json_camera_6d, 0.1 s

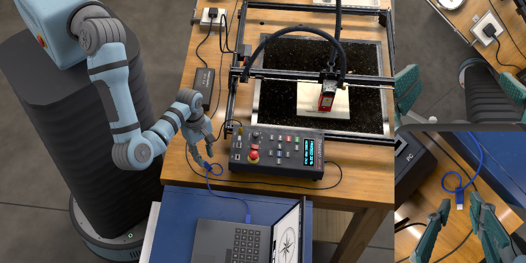R 21 76 1503, 19 71 68, -81 50 -30, 33. L -61 -628 1726, 5 57 82, 59 64 -48, 120. Camera 2184, -5 -57 -82
{"right": {"position": [0.021, 0.076, 1.503], "rotation": [0.554, 0.494, -0.670, -0.811, 0.502, -0.301], "gripper": 0.033}, "left": {"position": [-0.061, -0.628, 1.726], "rotation": [0.802, -0.512, 0.307, 0.595, 0.644, -0.480], "gripper": 0.120}}

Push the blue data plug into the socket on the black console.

{"right": {"position": [0.022, 0.081, 1.511], "rotation": [0.571, 0.533, -0.625, -0.806, 0.509, -0.303], "gripper": 0.033}, "left": {"position": [-0.061, -0.628, 1.725], "rotation": [0.802, -0.512, 0.307, 0.595, 0.645, -0.480], "gripper": 0.120}}
